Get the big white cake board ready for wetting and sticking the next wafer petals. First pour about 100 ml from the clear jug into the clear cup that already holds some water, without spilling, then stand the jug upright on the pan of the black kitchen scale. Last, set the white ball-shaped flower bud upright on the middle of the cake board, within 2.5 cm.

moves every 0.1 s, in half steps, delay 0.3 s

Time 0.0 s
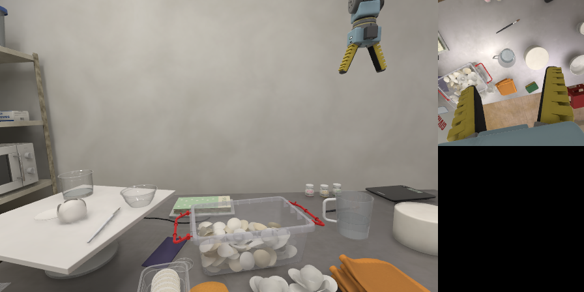C508 R621470441500600500600500496092e610408385

hold
R500512504e501520503
R502530514504498502493e506540505
R504554524507496503500e509554509
R507572534510496502495e507554510
R504588539513496501500
R506594545513496501500
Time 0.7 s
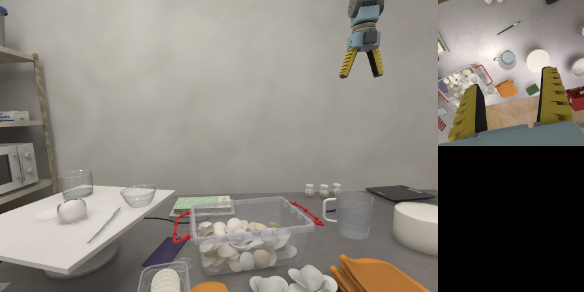C508 R621475443499600502600501497085e611412386

R503598546513498500500
R500600544514498498500
R498600539515500496500
R490600533515504496500
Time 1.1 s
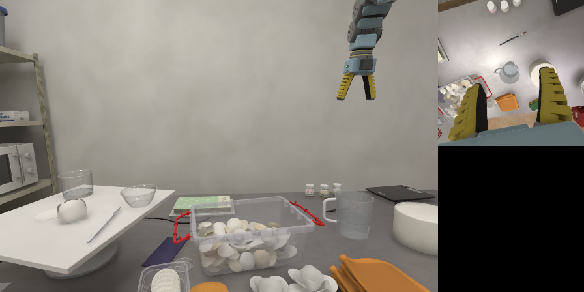C508 R622494452497600509600503500081e611425390

R481602513510508493500
R467596496504512491500
R455588477498514490500
R447582456492516490500
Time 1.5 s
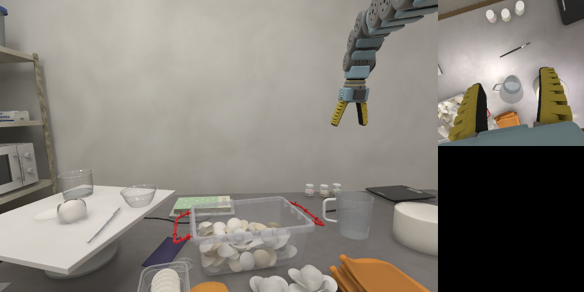C508 R620519458500599517600500498081e608445392

R446570445487516490500e449504501
R442562439483516490500e447512500
R441562436482514492500e446518504
R439564435482512492500
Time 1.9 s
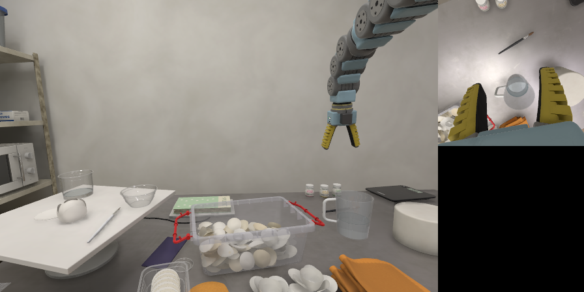C508 R609537450509599510599492487081e598447392

R446562440484510491500
R452564445486510492500
R464556457491508496500
R475544469495504498500
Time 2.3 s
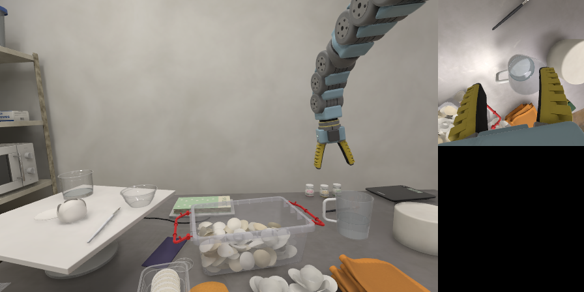C508 R598550438516599498597484480081e589450393

R487526481496502498500
hold
hold
hold
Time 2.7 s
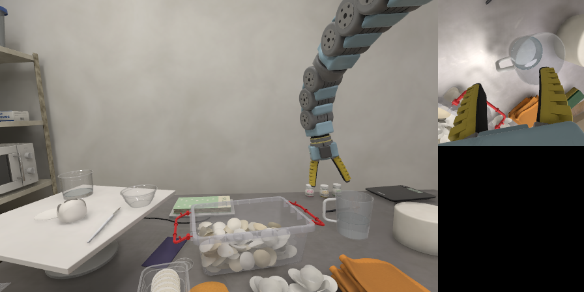C508 R590561429519598491595480476081e580458393

R500502500
R504516502501500498500
R507534503503502497497
R509550504505502498500
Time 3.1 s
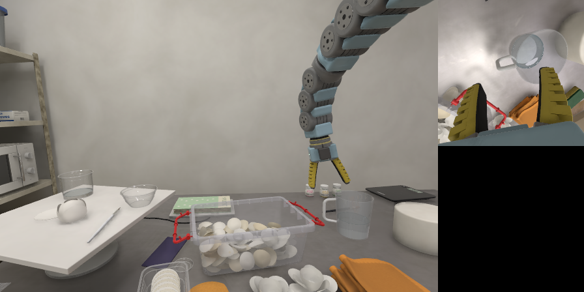C508 R591562429519598491595480476081e580458393

R507560503507500499493
R504560502
R500554504503500499491
R499546502
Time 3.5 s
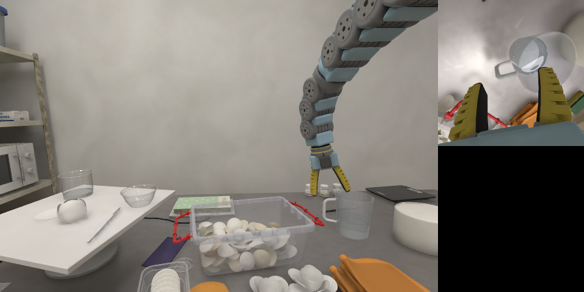C508 R593572429520598493594479474075e581468393

R500532500
R500516500
hold
hold
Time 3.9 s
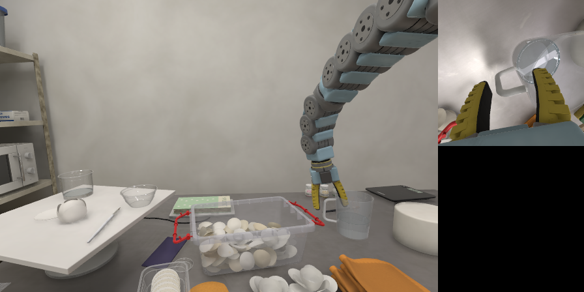C508 R593581430520598493594479474066e581478392

R500500500500500500460
R500500500500500500460
R500500500500500500460
R499500502500500500460
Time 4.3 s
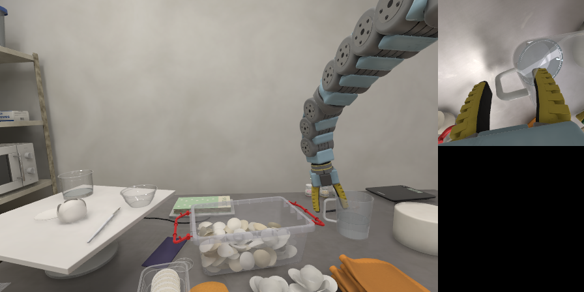C508 R593582429520598494594479474066e581480391

R500500500500500500490
R501502498501500498490
R501502498501500498490
R500502500500500500490
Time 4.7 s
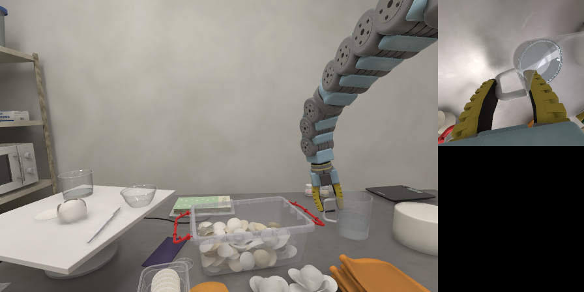C508 R593582430520598494594479474041e581480391

hold
hold
hold
hold
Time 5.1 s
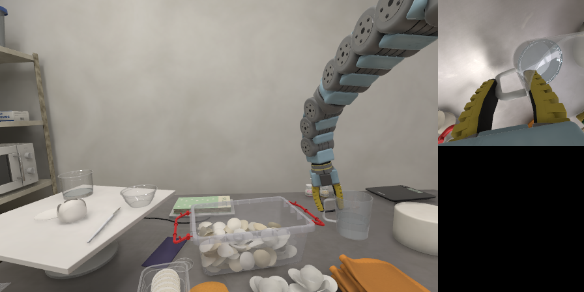C508 R593582430520598494594479474041e581480391

R497480501502500501500
R495456502501502503500
R489426510501506503500e501428507
R474410510500510504500e492414507
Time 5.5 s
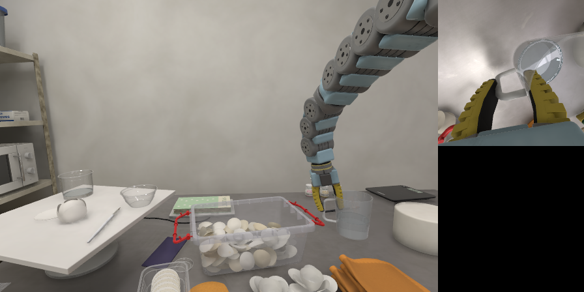C508 R592582429520598494594479474041e581480391

R454408514501518503500e474418508
R438412520500526500500e461434509
R423422520500530500500
R419424524500532500500
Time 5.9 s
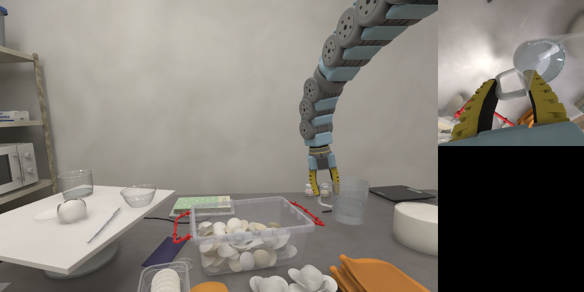C508 R588566431516599495593483468041e581465393

R410432523500534500500
R408440519500534500500
R407446517498534499500
R408450518498536499500
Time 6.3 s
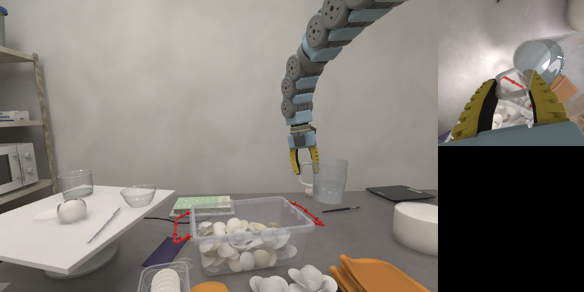C508 R569547435514599491581484444041e569450395

R418458516500530500500
R439470508500522500500
R467482505500512500500
R490494502e493508501
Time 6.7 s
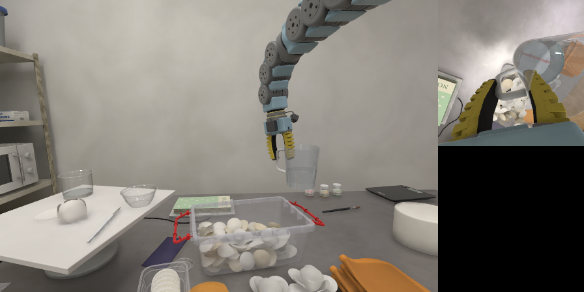C508 R552538438511599488566483427041e560447397

Re500508500
hold
R501496503499500497500
hold
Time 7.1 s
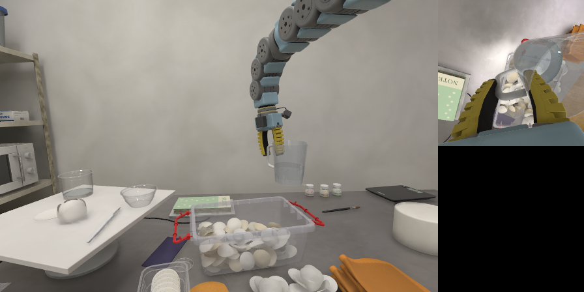C508 R546536439510599487560484422041e555447398

B502500501
B506500506
B513500512
B521500519
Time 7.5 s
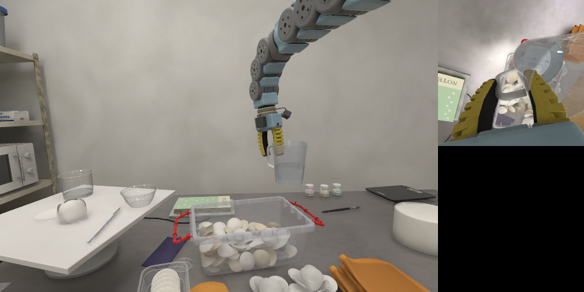C508 R546536439510599487560484422041e555447398

R499494502 B529499525
B535499531
B541498537
B547496542
